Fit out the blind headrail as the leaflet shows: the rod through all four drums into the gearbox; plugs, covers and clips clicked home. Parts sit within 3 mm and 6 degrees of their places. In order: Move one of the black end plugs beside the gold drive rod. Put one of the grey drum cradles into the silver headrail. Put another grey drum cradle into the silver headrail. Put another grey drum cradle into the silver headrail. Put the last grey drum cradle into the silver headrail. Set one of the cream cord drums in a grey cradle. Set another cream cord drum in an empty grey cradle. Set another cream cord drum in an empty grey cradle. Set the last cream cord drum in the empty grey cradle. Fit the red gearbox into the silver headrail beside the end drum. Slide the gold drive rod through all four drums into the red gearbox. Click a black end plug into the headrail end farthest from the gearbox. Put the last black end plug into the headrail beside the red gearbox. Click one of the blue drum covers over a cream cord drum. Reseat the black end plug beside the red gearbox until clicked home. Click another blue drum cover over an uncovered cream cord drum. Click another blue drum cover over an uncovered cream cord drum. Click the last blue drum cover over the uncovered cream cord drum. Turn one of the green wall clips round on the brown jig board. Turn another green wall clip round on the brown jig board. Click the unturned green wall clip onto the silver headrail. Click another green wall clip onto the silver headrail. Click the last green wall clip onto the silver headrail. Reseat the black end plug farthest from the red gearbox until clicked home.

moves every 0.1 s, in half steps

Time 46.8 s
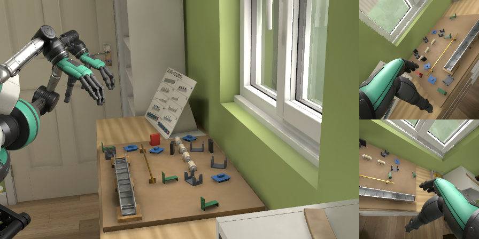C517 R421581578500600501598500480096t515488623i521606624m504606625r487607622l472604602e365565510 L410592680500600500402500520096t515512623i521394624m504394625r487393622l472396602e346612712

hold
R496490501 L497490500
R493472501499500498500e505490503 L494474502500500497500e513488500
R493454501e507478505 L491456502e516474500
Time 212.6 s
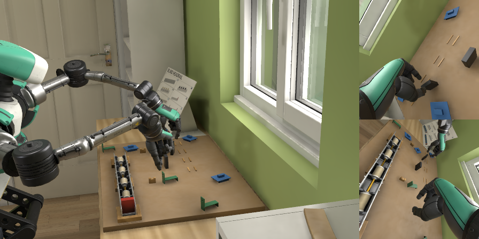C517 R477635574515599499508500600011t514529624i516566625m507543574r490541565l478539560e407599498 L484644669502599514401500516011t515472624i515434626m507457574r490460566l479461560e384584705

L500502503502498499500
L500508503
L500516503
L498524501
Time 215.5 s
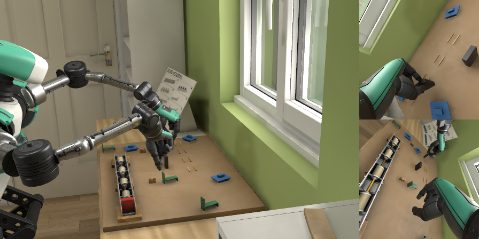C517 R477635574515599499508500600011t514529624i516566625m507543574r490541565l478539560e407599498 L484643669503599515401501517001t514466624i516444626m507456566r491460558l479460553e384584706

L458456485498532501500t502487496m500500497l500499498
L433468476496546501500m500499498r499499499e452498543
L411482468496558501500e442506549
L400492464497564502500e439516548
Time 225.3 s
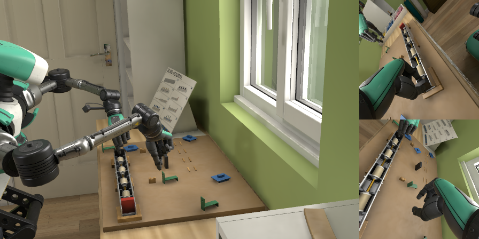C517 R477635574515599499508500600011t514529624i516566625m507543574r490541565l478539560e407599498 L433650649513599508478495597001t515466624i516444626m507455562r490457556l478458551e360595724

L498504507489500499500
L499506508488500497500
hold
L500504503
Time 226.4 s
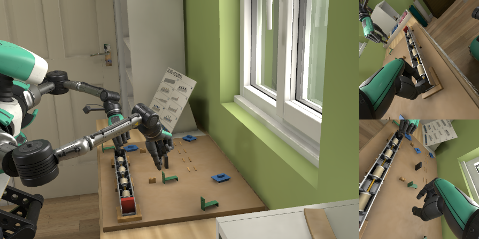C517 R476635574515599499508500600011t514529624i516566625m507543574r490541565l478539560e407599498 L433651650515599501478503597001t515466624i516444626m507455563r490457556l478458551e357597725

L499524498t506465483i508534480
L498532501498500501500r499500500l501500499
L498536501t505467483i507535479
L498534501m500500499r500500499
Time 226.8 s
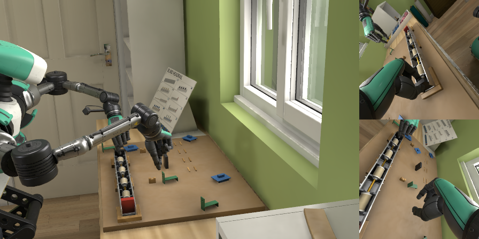C517 R476635573515599499508500600011t514529624i516566625m507543574r490541565l478539560e407599498 L433652650516599499477504597000t514464623i516444626m507455563r490457557l478459551e357598725

L498532501
L498518501e506498498
L498502501e502492499
L498496501
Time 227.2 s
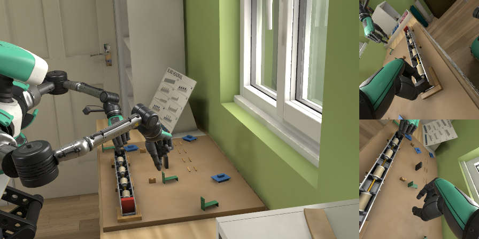C517 R476635573515599499508500600011t514529624i516566625m507543574r490541565l478539560e407600498 L433651650515599500477504597000t514464623i516444626m507455563r490457556l478459551e357597725

L498492501
hold
hold
hold
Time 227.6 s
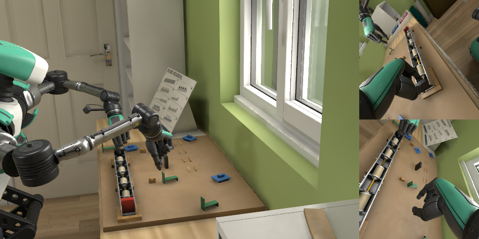C517 R477635574515599499508500600011t514529624i516566625m507543574r490541565l478539560e407599498 L433651650514599500478504597000t515465623i517445626m507455563r490457556l478459551e357597725

hold
hold
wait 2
R499500521499498498500t501493500i500506500 L500502500t502482494i503519492
R499500547500494497500t501488500i500512500 L500506500t499500500i500501500
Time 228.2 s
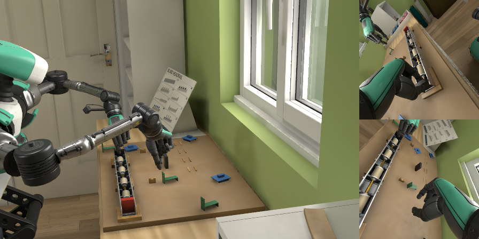C517 R477635577516599499507500600016t515525625i516569625m507544574r490541565l478539560e407599499 L433651650514599500478503597001t515466624i517444626m507455563r490457556l478459551e357597725

R500500571501490494500t500488500i499512500 Lt500501500i500499500
R501500588499488493500t500492500 Lt500501500i499498500
R502500606499486493500i500503500e541494562 Lt500501499i500498499
R501500614501484492500e543492571 L500498500t500501499i500497499
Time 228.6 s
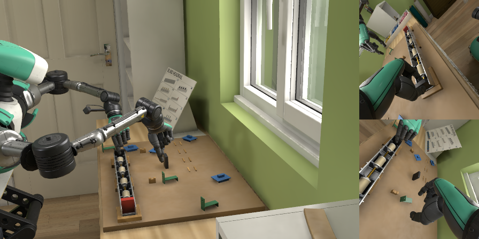C517 R477635596520598500498500600031t515515625i515579625m507544574r490541565l478539560e415599509 L433651650514599500478503597004t515468624i517442625m507455563r490457556l478459551e357597725

R500498617501484492500e541494577 L500478500t500505500i499493500m500501504r500501502l500500502
R499500618501484492500e537498583 L498460501t500505500r500502506l500501503
R500500617501484489500e531496588 L503454513502498499500t500503501m500501508r500501505l501502506
R500506612503484490500e524500585 L506464531503494500500t500499501r500501503l500501504
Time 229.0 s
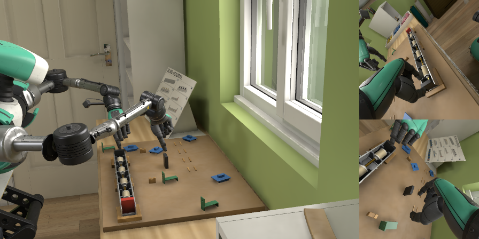C517 R478635621526597504486500599031t515515625i515579625m507544574r490541565l478539560e423598526 L433644652515599501477503597011t515473624i516435626m507457569r490459561l479460555e356595725

R499520592502488493500 L513478558502490499500r500500502
R501538566501490494500 L517496583501486502500m499500502r500500502l500500502
R503542536501494494500 L522500602503482500500m499500502r500500502
R500538516 L523504607503482500500m500500502r500500502
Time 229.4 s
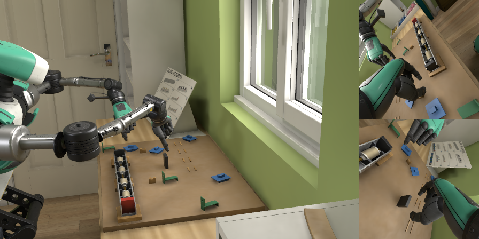C517 R478642633528596505480500598031t515515625i515579625m507544574r490541565l478539560e426601539 L437643671514599503466502594010t515471625i516435626m506457572r490459564l478460558e350596727

R500522503 L520514594503484500500m500500502r500500502l500500502e477502506
R499508498502498499500 L515528570503488500500
L508536542503492500500r500501501
L503538520r500501501
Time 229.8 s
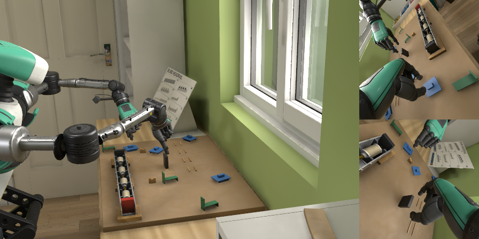C517 R478644633529595506479500598031t515515625i515579625m506544574r490541565l478539560e426602538 L440649684513599505459500591009t515471625i516435626m506457574r490459566l478460559e346598728

L502522506502498499500
hold
hold
hold
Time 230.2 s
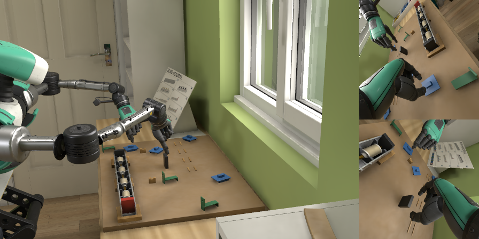C517 R478644633529595506479500598031t515515625i515579625m506544574r490541565l478539560e426602538 L440650684514599506458500591009t515471625i516435626m506457574r490460566l478460560e346598728

R498504507500498500500
R496508511500496500500
R496516508
R497522502
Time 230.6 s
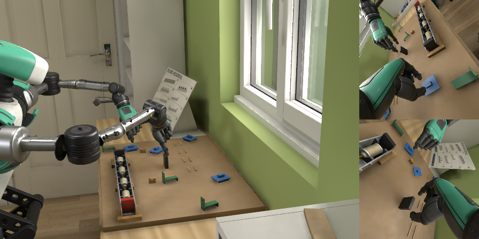C517 R478647635529596507477500597031t515515625i515579625m507544574r490541565l478539560e426604540 L440650684514599506458500591009t515471625i516435626m506457574r490460566l478460560e346598728

R500526500
R500524500
R499518498
R497510500
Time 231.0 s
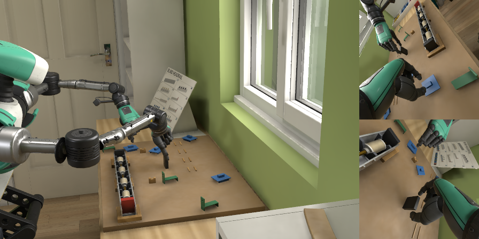C517 R478652635529596507477500597031t515515625i515579625m507544574r490541565l478539560e426606539 L440650684514599506458500591009t515471625i516435626m506457574r490460566l478460560e346598728

hold
R500500500
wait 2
Rt500504500i500498500
Rt500506500i500495500
Rt500506500
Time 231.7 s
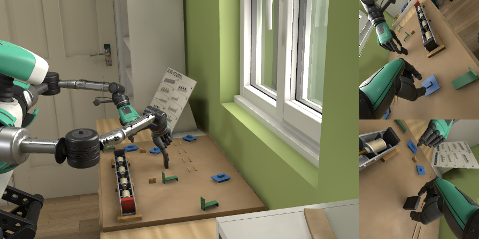C517 R478652635529595507477500597027t515518625i515577625m507544574r490541565l478539560e426606539 L440650684514599506458500591009t515471625i516435626m506457574r490460566l478460560e346598728

Rt500505500i500496500
Rt500504500i500496500
Rt500504500i500496500
Rt500502499i500498500
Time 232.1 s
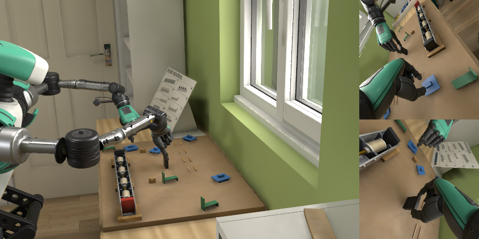C517 R478652635529595507477500597021t515522625i515573625m507544574r490541565l478539560e426606539 L440650684514599506458500591009t515471625i516435626m506457574r490460566l478460560e346598728

Rt500507498i500494499m500500498r500500499l500500499
Rt501511498i501489498m500500497r500500497l501500497
Rt501511498m500500497
Rt501512498i502488498m500500497r500500497l501501497
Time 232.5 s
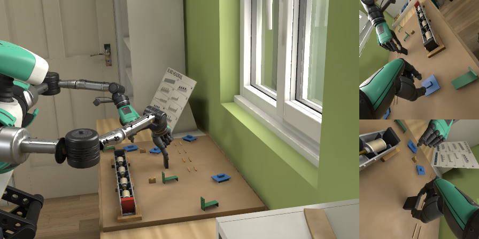C517 R478652635529595507477500597020t515523624i515573625m507544571r490541563l479539557e426606539 L440650684514599506458500591009t515471625i516435626m506457574r490460566l478460560e346598728

Ri502487498m500500497r500500497l501501497
Rm500500497
Rm500500497r500500497l500500498
R500496500
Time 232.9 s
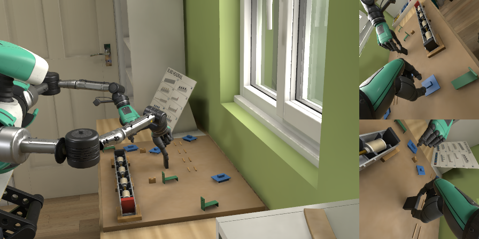C517 R478652635529595507477500597020t515523624i516572626m507544568r490541560l479540554e426606539 L440650684514599506458500591009t515471625i516435626m506457574r490460566l478460560e346598728

R500488500i501488497m500500497r500501497l500500498
R500476500e500482500
R498460497500504500500m500500497l500501498
R495446491500508500500m500501498r499501499
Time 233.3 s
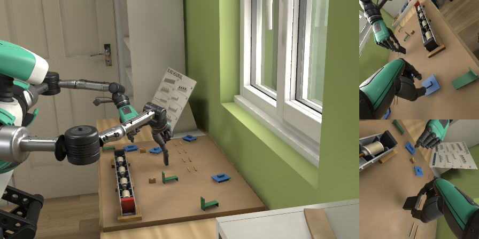C517 R478647635529595507478500598020t515523624i515572625m507544565r490541557l479540552e426603539 L441650684514599506458500591009t515471625i516435626m506457574r490460566l478460560e346598728

R491436469498518501500
R485434446498530501500
R479450415498544501500m500501499r500501499l500501500e476456412
R471472393498554501500e464458396
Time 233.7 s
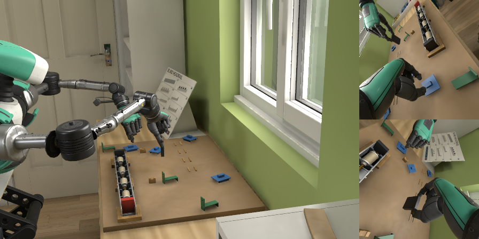C517 R475635624530596499499501600020t515523624i515572625m507545563r490542556l478541551e423595527 L441650684514599506459500591009t515471625i516435626m506457574r490460566l478460560e346598728

R468488382498558501500
R467496381497558502500
R470500381497558502500
R470500381497560502500
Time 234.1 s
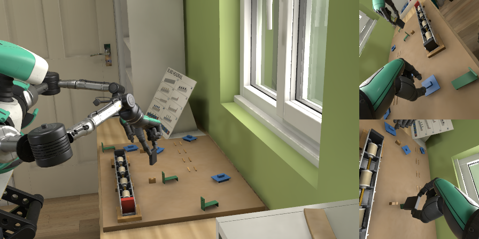C517 R468633598526596486541502591021t515523624i515572625m507546562r490543556l478542551e412591506 L440650684514599506459500591009t515471625i516435626m506457574r490460566l478460560e346598728

R470500381497560502500
R471500380495560504500e441502435
R472502377495560504500e439504441
R472500377497560505500e438508447
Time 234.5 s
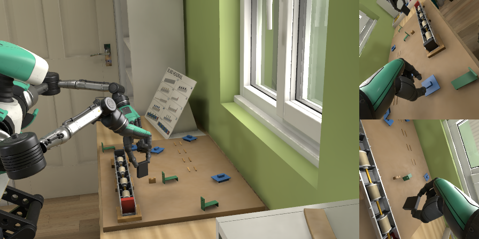C517 R461634572516596476575504566021t515523624i515572625m507546562r490543556l478542551e399593491 L440650684514599506458500591009t515471625i516435626m506457574r490460566l478460560e346598728

R473498379498558504500
R474502383497556505500
R476510399495550504500
R482518420497540502500
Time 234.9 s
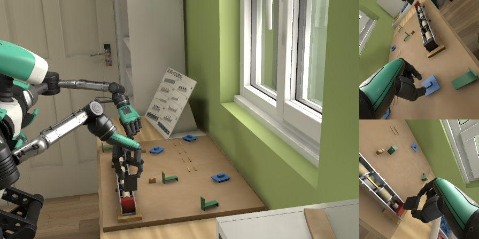C517 R455634549504596471595506531021t515523624i515572625m507546562r490543556l478542551e386596482 L440650684514599506459500591009t515471625i516435626m506457574r490460566l478460560e346598728

R490528452497526502500
R497532477498514504500
R498524491
hold
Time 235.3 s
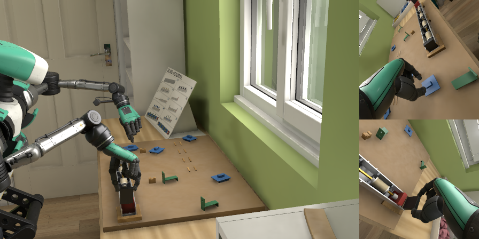C517 R453640542498595470598507518021t515523624i515572625m507546562r490543556l478542551e383598481 L440650684514599506458500591009t515471625i516435626m506457574r490460566l478460560e346598728

hold
hold
R503500500499500498500
R506500501496500498500
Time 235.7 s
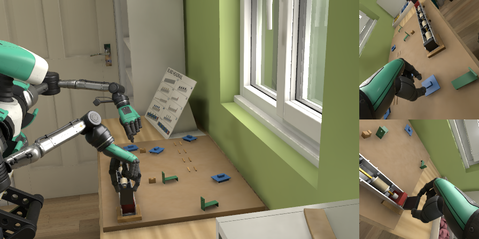C517 R454640542499595469598507518021t515523624i515572625m507546562r490543556l478542551e383598481 L440650684514599506458500591009t515471625i516435626m506457574r490460566l478460560e346598728

R506504501496500498500
R503508500
R500508500
R502506499
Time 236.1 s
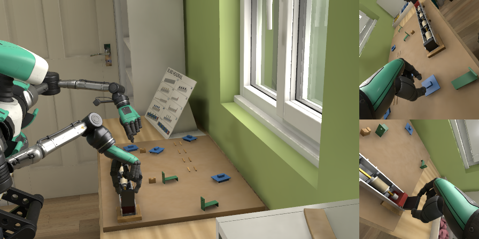C517 R454642542499595468598507518021t515523624i515572625m507546562r490543556l478542551e384598481 L440650684514599506458500591009t515471625i516435626m506457574r490460566l478460560e346598728

R503504500
R503504500
R500506500500500497500
R497508500501500494500
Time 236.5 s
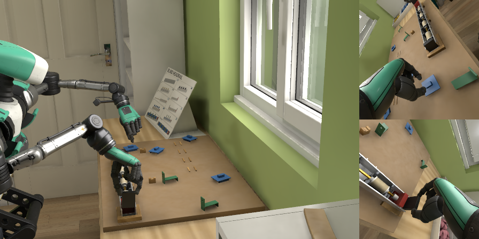C517 R455643542501595468598506518021t515523624i515572625m507546562r490543556l478542551e384599481 L440650684514599506458500591009t515471625i516435626m506457574r490460566l478460560e346598728

R494510499502500493500
R493510498501500492500
R493510498503500490500
R496510498506500495500
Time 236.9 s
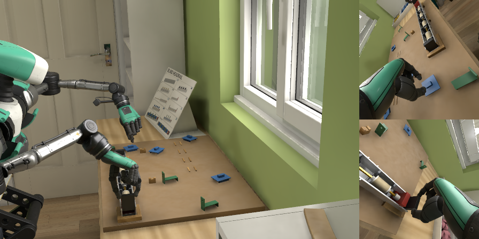C517 R454645542506595470598499518021t515523624i515572625m507546562r490543556l478542551e381600480 L440650684514599506458500591009t515471625i516435626m506457574r490460566l478460560e346598728

R499510496507500499500
R500510497507500502500
R500510497507500502500
R502510496508500501500
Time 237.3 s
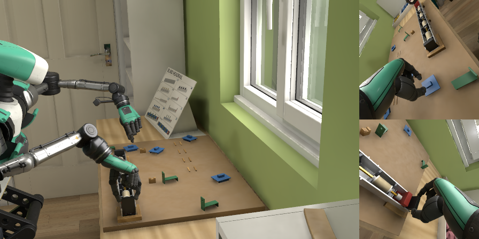C517 R454647541505597475598500518021t515523624i515572625m507546562r490543556l478542551e378601479 L440650684514599506458500591009t515471625i516435626m506457574r490460566l478460560e346598728

R501510494508500501500
R499510496
R499510498
R500508500
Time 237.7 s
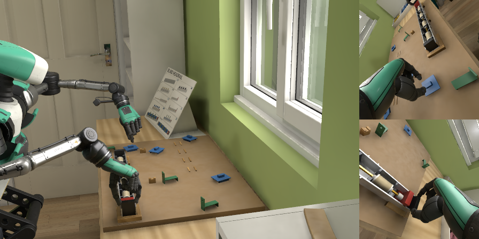C517 R454650541505597478598499518021t515523624i515572625m507546562r490543556l478542551e376601478 L440650684514599506458500591009t515471625i516435626m506457574r490460566l478460560e346598728

hold
R498504501494500499500
R499504506490500497500
R499504508488500497500
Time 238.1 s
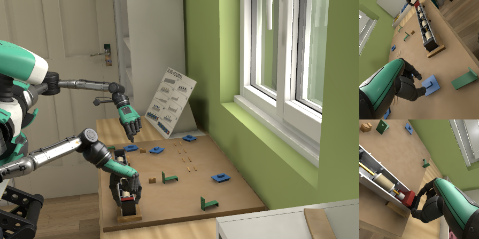C517 R454651541506596473598499518021t515523624i515572625m507546562r490543556l478542551e378601479 L440650684514599506458500591009t515471625i516435626m506457574r490460566l478460560e346598728

R498504507489500499500
hold
R498502501497500500500
hold
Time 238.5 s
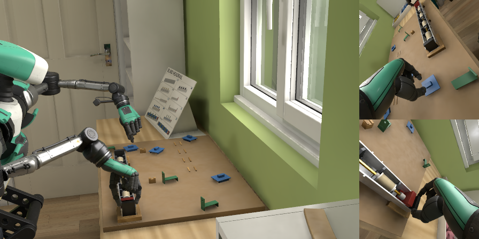C517 R454651542506595469598499518021t515523624i515572625m507546562r490543556l478542551e380601480 L440650684514599506458500591009t515471625i516435626m506457574r490460566l478460560e346598728

R500502500
Rt502517496i502484496m500499501
Rt503529491i503473492m500499502r500500501
R500506500t505536486i505466487m500500501
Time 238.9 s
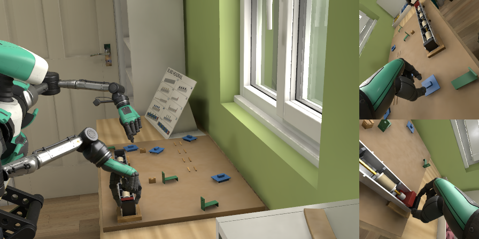C517 R454651542506595469598499518019t515524624i514571625m507545564r490543557l478542551e380601480 L440650684514599506458500591009t515471625i516435626m506457574r490460566l478460560e346598728

R500514500r500501500
R499522498t504536486i506465486m500500499r500500499 L500500500
R499530498
R500536497t505536486
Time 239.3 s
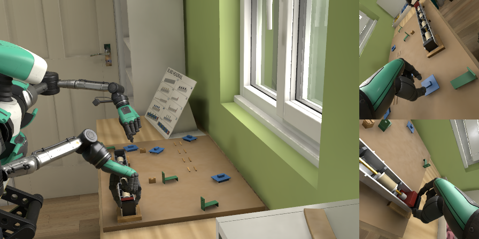C517 R454652542508595469598498518018t513525624i517571625m507545563r490543556l478542551e381601480 L440650684514599506459500591009t515471625i516435626m506457574r490460566l478460560e346598728

hold
R500526497
R500512497
R500498497
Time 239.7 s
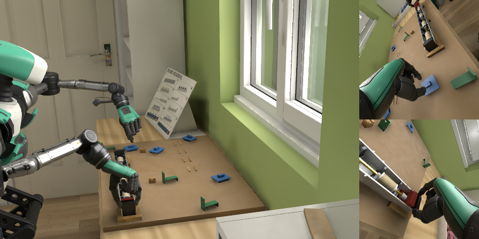C517 R454652542507595469598498518019t513524624i517571625m507545563r490543556l478542551e381601480 L440651684514599506459500591009t515471625i516435626m506457574r490460566l478460560e346598728

R500492497
R499490498
hold
R498492501
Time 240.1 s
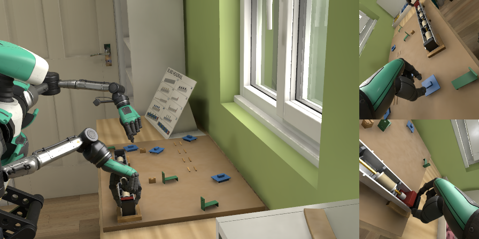C517 R454651542506595469598499518019t515524624i518571625m507545563r490543556l478542551e380601480 L440650684514599506458500591009t515471625i516435626m506457574r490460566l478460560e346598728

hold
hold
hold
hold
